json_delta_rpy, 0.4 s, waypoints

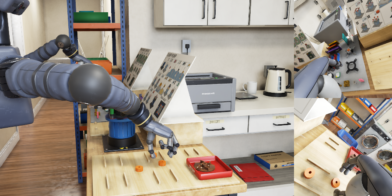R 487 -363 49, 4 -1 -100, 93 -37 4, 44, tips 15 17 124, 24 76 125, 7 77 126, -10 40 66, -21 39 60. L 471 305 240, 0 0 -100, -100 0 0, 96, tips 15 12 123, 21 -106 124, 4 -106 125, -13 -107 122, -28 -104 102. Base. Camera -62 -1149 446, 52 83 -20, 85 -53 -1

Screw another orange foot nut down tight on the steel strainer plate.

{"right": {"position": {"x": 0.0, "y": 0.6, "z": -6.0}, "rotation": {"roll": 0.1, "pitch": -0.2, "yaw": 0.2}, "thumb": {"thumb_x": 0.6, "thumb_y": -0.2, "thumb_z": 0.0}, "index": {"index_x": 0.8, "index_y": 0.3, "index_z": -0.2}, "ring": {"ring_x": 0.0, "ring_y": -0.1, "ring_z": -0.1}, "little": {"little_x": 0.3, "little_y": 0.0, "little_z": 0.1}}, "left": {"position": {"x": 0.4, "y": 0.1, "z": -0.2}}, "base": {"forward": 0.0, "left": 0.1, "turn_left": 0.0}}
